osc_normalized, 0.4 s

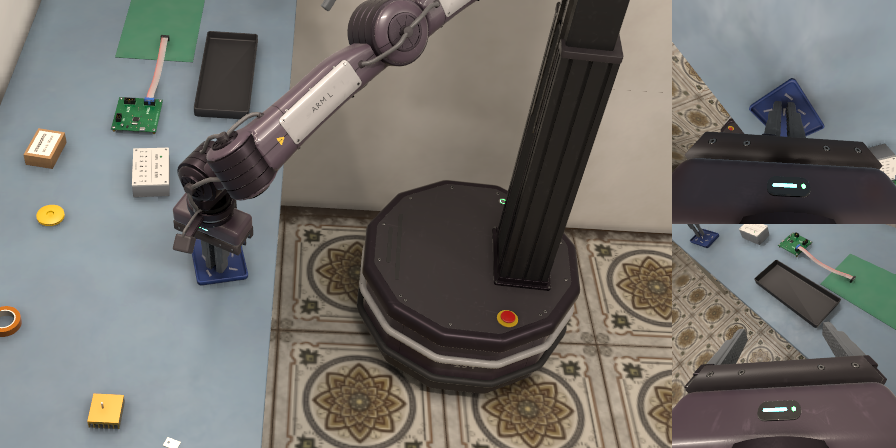R 430 -4 132, 45 60 -66, 77 -63 -4, 110. L 497 596 20, -2 -7 -100, 93 -36 0, 7. Camera 297 1601 1187, 1 -69 -72, -99 -9 7

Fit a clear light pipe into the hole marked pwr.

[0.000, 0.000, 0.000, 0.000, 0.000, 0.000, -1.00, 0.004, -0.004, -0.022, 0.000, 0.000, 0.000, 0.84]
